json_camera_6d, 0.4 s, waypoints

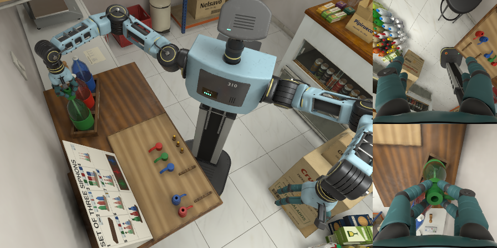R -518 -143 1079, -7 54 84, -84 42 -34, 8, tips 20 -12 130, 19 12 131, -19 12 130, -19 -13 131. L 342 241 730, -6 54 84, -94 -33 14, 112, tips 19 66 131, 19 -66 131, -19 -66 131, -19 66 131. Base. Camera 1165, 7 -54 -84
{"right": {"position": [-0.518, -0.143, 1.079], "rotation": [0.533, 0.732, -0.424, -0.843, 0.417, -0.339], "gripper": 0.008, "thumb": [0.020, -0.012, 0.130], "index": [0.019, 0.012, 0.131], "middle": [-0.019, 0.012, 0.130], "ring": [-0.019, -0.013, 0.131]}, "left": {"position": [0.342, 0.241, 0.730], "rotation": [-0.347, 0.778, -0.523, -0.936, -0.326, 0.136], "gripper": 0.112, "thumb": [0.019, 0.066, 0.131], "index": [0.019, -0.066, 0.131], "middle": [-0.019, -0.066, 0.131], "ring": [-0.019, 0.066, 0.131]}, "base": [0.000, 0.000, 0.000]}

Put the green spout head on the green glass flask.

{"right": {"position": [-0.519, -0.139, 1.084], "rotation": [0.534, 0.730, -0.426, -0.843, 0.423, -0.332], "gripper": 0.000, "thumb": [0.018, 0.006, 0.121], "index": [0.019, -0.020, 0.112], "middle": [-0.019, -0.017, 0.113], "ring": [-0.019, 0.018, 0.113]}, "left": {"position": [0.343, 0.241, 0.730], "rotation": [-0.347, 0.778, -0.524, -0.936, -0.326, 0.135], "gripper": 0.112, "thumb": [0.019, 0.066, 0.131], "index": [0.019, -0.066, 0.131], "middle": [-0.019, -0.066, 0.131], "ring": [-0.019, 0.066, 0.131]}, "base": [0.001, 0.000, 0.000]}
